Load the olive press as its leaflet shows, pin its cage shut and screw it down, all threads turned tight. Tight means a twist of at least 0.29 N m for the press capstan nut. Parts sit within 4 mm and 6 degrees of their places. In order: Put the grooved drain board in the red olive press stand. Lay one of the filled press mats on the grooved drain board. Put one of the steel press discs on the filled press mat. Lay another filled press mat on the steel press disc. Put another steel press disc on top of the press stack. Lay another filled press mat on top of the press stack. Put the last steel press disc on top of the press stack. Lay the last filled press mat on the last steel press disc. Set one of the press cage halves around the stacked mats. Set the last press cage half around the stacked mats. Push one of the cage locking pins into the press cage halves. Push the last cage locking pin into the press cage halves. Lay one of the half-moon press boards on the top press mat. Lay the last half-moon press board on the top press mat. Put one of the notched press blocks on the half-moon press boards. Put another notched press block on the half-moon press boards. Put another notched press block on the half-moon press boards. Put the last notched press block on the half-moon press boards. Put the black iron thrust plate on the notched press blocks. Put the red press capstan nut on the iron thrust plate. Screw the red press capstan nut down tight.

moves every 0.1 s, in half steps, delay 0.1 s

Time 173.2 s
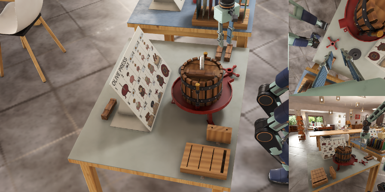C543 R568770609501600498408500462033e629640603

R502576601504562499500
R497582597503560500500
R494586589503554500500e419546537
R489584576503546500500e422550535
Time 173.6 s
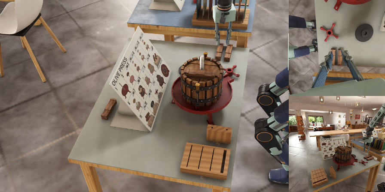C543 R568787631502600499400502507033e613648611

R491570550503530500500e440542530
R494548526501516502500e463530521
R496524508
R498508501
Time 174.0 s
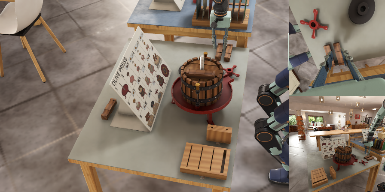C543 R567800640502600499404502527033e604655616

hold
hold
hold
hold
R498522501501500502500
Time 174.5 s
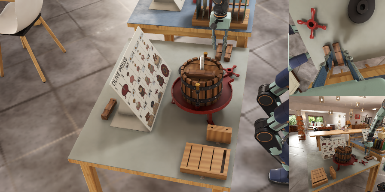C543 R567800640501600499404501526033e604655616

R498546501
R500554500
R500546500501500502500
R498526501
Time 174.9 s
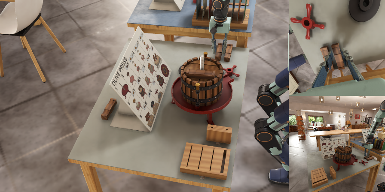C543 R566809640501600500404501527033e598661620

hold
hold
R502498499500500500467
hold
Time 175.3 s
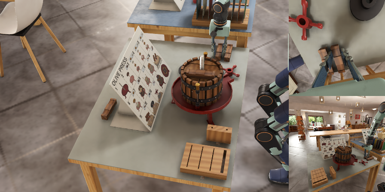C543 R566811640500600500404500527033e597661620

R500500500
hold
hold
hold
